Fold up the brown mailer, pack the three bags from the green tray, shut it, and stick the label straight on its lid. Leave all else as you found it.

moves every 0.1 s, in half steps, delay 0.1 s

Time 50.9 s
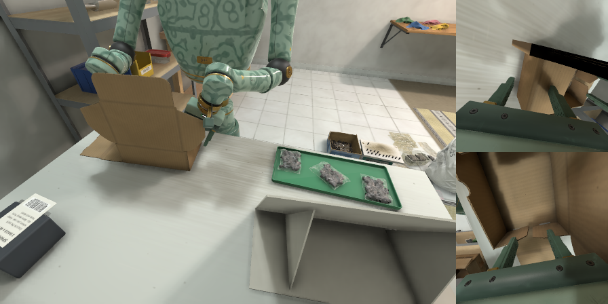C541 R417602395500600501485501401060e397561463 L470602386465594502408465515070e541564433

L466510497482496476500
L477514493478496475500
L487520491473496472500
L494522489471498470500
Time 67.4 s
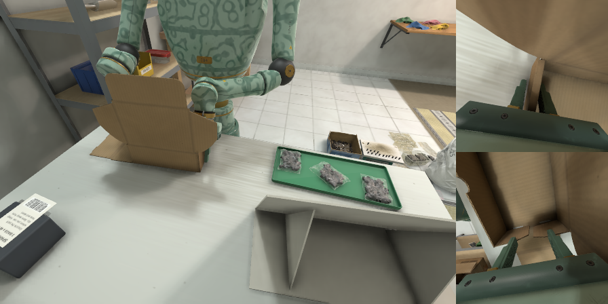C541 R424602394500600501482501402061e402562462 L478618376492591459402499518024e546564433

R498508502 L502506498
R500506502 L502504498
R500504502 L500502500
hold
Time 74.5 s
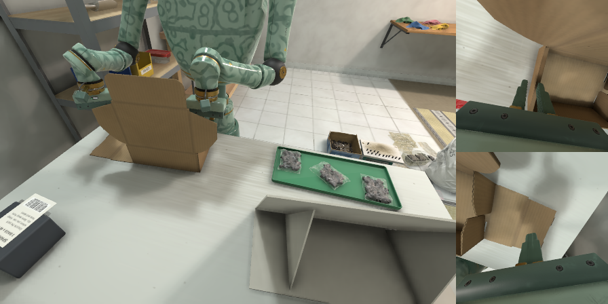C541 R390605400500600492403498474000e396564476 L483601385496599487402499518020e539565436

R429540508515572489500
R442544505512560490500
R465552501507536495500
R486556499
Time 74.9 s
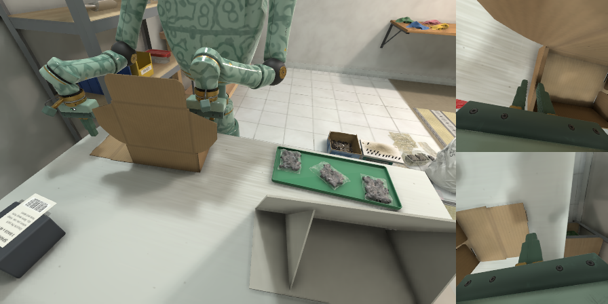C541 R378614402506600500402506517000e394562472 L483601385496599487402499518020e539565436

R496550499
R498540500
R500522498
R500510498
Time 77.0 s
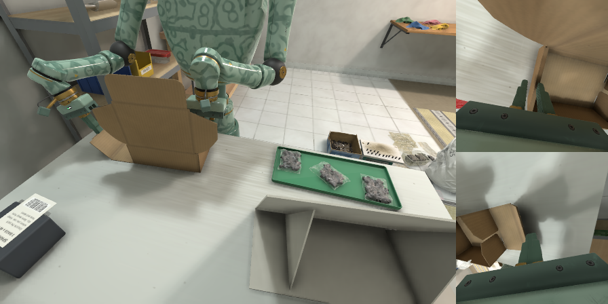C541 R390607399540592493410540516000e395562470 L483601385496599486402499518020e539565436

R547490489498500489500
R545496489500498490500
R543506490500498492500e525508495
R538516491499500496500
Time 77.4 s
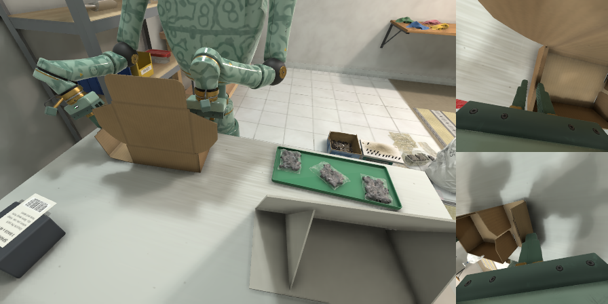C541 R398606398546589493413546515000e398563470 L483601385497599486402499518020e539565436

R524530495
R507540497
R496546499
R496542499
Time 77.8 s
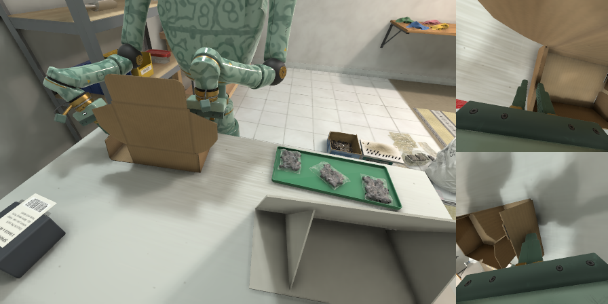C541 R401613397547588492413547515000e401564469 L483601385496599486402499518020e539565436

R504514499
R515482497
R521466496
R525464495
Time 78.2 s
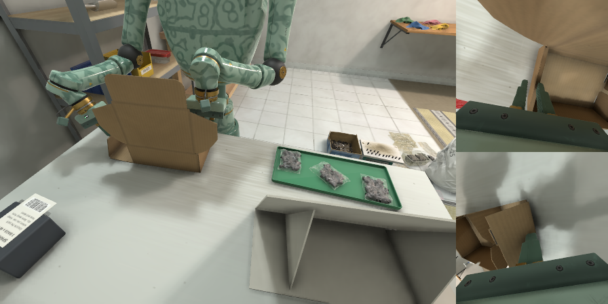C541 R403611397546588492413547515000e402564470 L483601385497599486402499518020e539565436

R528468493e513504498
R532470492e515504497
R536472491e513502496
R535478491e511502498
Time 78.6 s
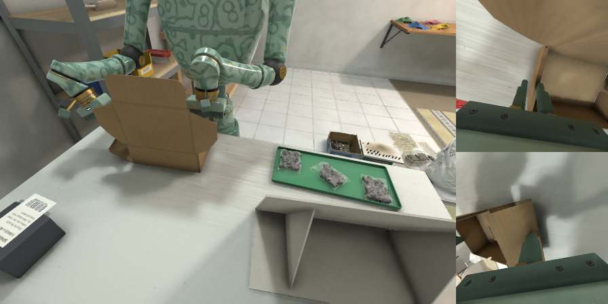C541 R409604396546589492413546515000e404565469 L483601385497599486402499518020e539565436

R524486493e509502498
R511496496
hold
hold
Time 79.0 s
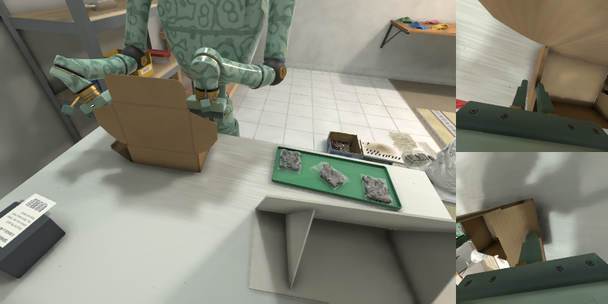C541 R412602396546588492413547515000e405565469 L483601385497599486402499518020e539565436

R500502498500500500540
R500502498500500500540
R500502498500500500540
R500502498500500500530
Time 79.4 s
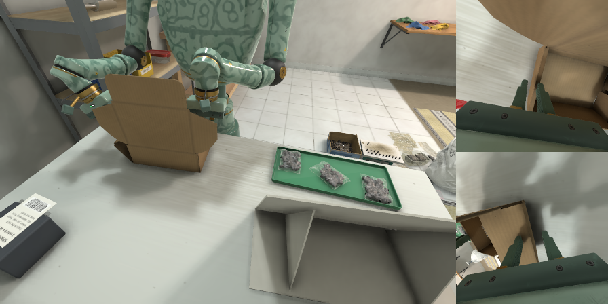C541 R412602396546588492413547515058e405565469 L483601385496599486402499518020e539565436

hold
hold
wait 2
R511506496499500494500
R524508495498500487500
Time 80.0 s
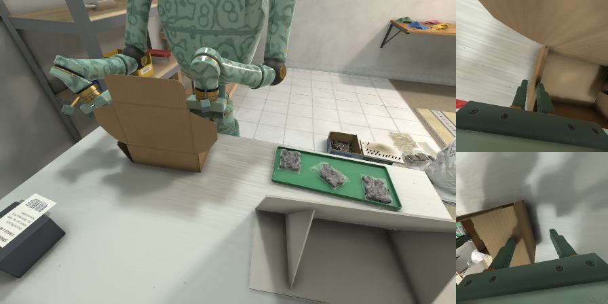C541 R413602395548587491414549515070e405565469 L483601385496599486402499518020e539565436

R534506495501500496500
R540504492502500511500
R545502491504500519500
R543502490504500521500
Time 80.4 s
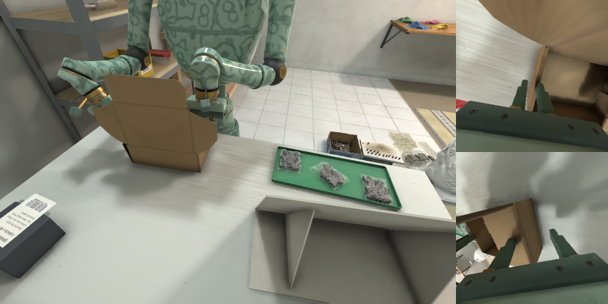C541 R420603394545589492412546515070e409566469 L483601385496599486402499518020e539565436

R541502490500500522500e535504497
R541504488495502524500
R538506485493504525500
R532510484491504527500
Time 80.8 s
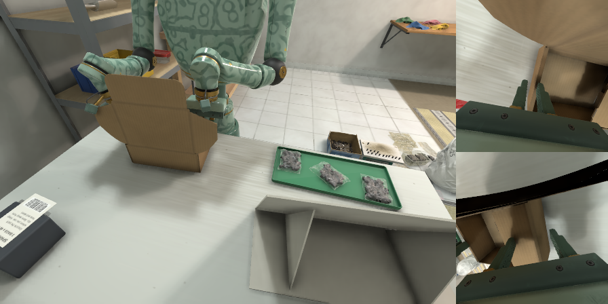C541 R428603392529595489406531516070e416567469 L483601385496599486402499518020e539565436

R520516484488504530500
R509522485485502534500
R502524488484502538500
R500524490485502536500
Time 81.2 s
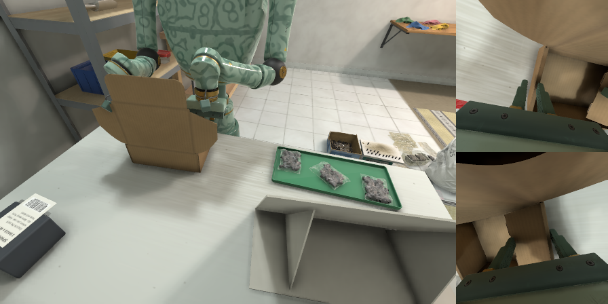C541 R431607390505598479402509516070e418568472 L483601385496599486402499518020e539565436

R500516492490502520500
R499508494497500505500
R499502496500500500500
hold
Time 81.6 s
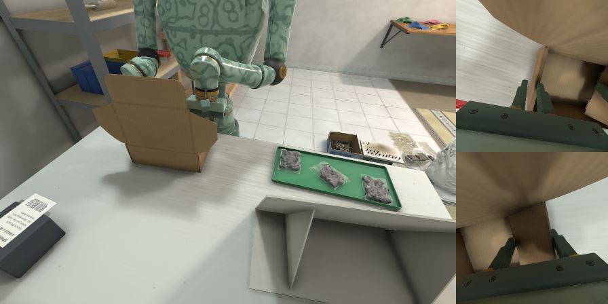C541 R431609389496597474401500517070e418568473 L483601385496599486402499518020e539565436

R495504497498500500460
R471516490491500502460
R452526484483500503460 L500518500
R473532484482498500490 L498506502
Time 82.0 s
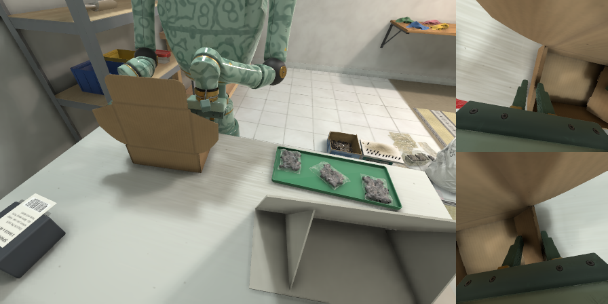C541 R426611387495595468401500517027e413568475 L484601385497599486402500518019e539565436

R482528486485500503493 L498492502
R490524490487500504500 L498476500
R495522493489500502500 L498466500
R497522495 L500478500
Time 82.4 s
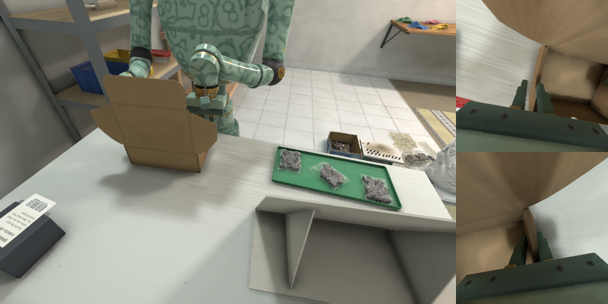C541 R424615385494591459401500517021e409568478 L483596385497599486402500518020e537565437

R498520498498500502500
R500516500
hold
hold
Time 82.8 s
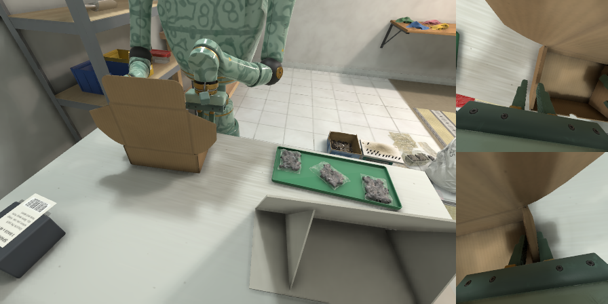C541 R423616385493591458401500517021e408568478 L484596385497599486402500518020e536565437

hold
hold
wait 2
R500512500500500500490
R500512500500500500490 L500500498
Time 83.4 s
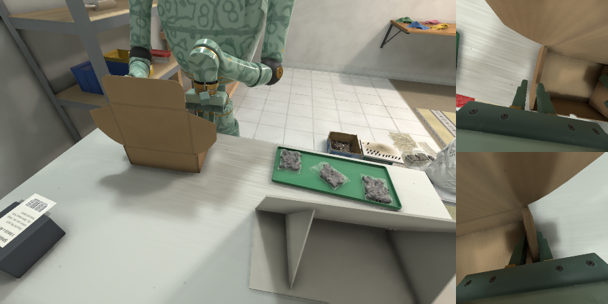C541 R423617385493591458401500517021e408568478 L484596385497599486402500518020e536565437

R498512502500500500492
hold
R500516500
R500520500
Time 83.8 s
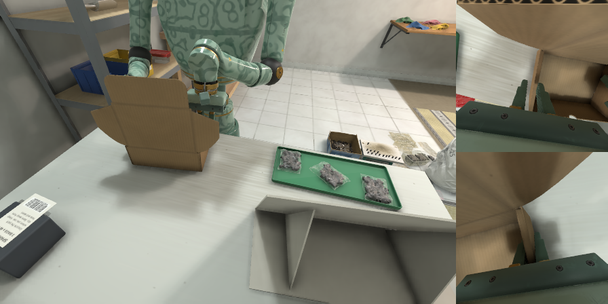C541 R423617385494591459401501516011e408568478 L484596385497599486402500518020e536565437

R502524500
hold
hold
R502528500
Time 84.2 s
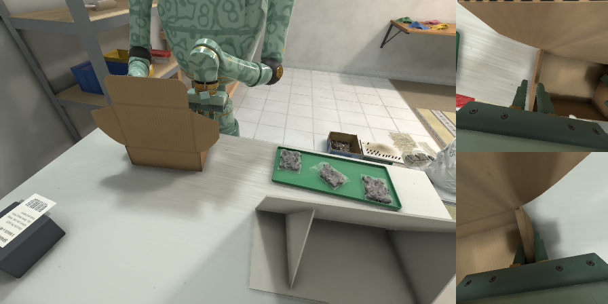C541 R423617385494591458401501516011e408568478 L484595385497599486402500518020e536565437

R502534500
R502540500
R502542500
R502540500
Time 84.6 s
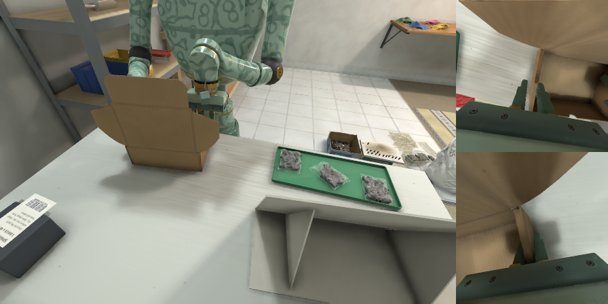C541 R423618385494591459401501516011e408567477 L484595385497599486402500518020e536565437

R502536500
R502524500 L499502496
R502512498
R502510498
